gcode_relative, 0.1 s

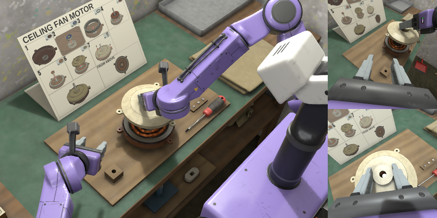R 513 -119 1000, 65 -33 -68, -45 -89 0, 48. L 485 132 1026, 40 -73 -55, -87 -49 1, 46. Base. Camera -27 532 1924, 39 -53 -75, -74 -66 8

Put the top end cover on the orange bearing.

T1 G91 G1 X0.0 Y0.0 Z0.0 A0.0 B0.0 C0.0 S37.5
